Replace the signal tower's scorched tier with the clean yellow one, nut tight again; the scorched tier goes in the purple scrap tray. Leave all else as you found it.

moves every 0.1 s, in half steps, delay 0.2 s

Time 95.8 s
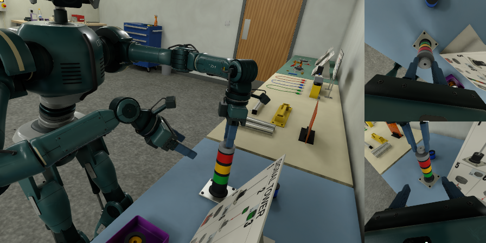C524 R509588406577557529535500406081e408578348 L539587416500600500507500400034e501540480

L500502500502386501500
L500500500500386500500
L500500500501386498500
L500500500501388498500
L500500500500388500500
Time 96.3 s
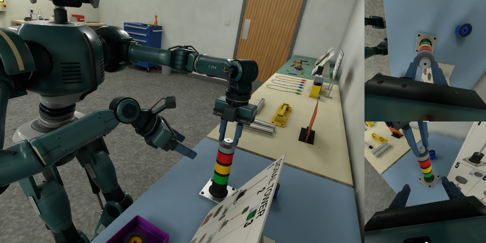C524 R509588406577557529535500406081e408578348 L539587416500600500594500465034e501542480

L500500500500386500500
L500500500500386500500
L500500500501386498500
L500500500503386499500
L500500500502388501500
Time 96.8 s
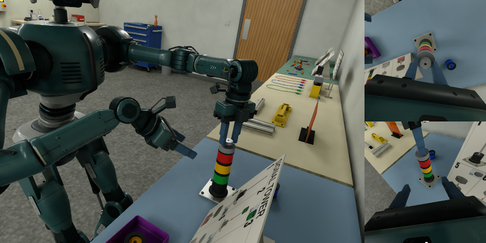C524 R509588406577557529535500406081e408578348 L539587416500600500584500555034e501542480

L500500500500386500500
L499500502500386500500
L499500502501386498500
Re501500498 L500500500501388498500e499510497
L500500500500388500500
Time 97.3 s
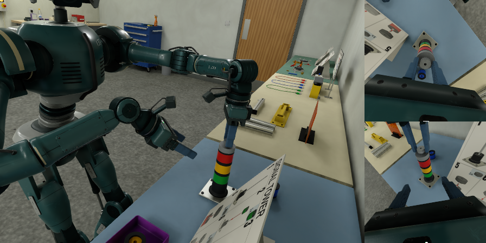C524 R509588406577557529535500406081e408578348 L539587416500600500495500600034e501542480

L500500500502386501500
L500500500502386501500
L498500499500386500500
L500502500500386500500
L502500501501386498500
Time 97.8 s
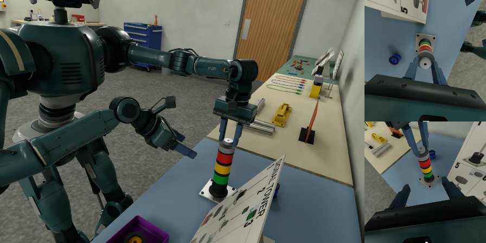C524 R509588406577557529535500406081e408578348 L539587416500600500407500537034e500544479

L500500500502412501500
L500500500500456500500
L500500500500488500500
hold
L500500500500502500486
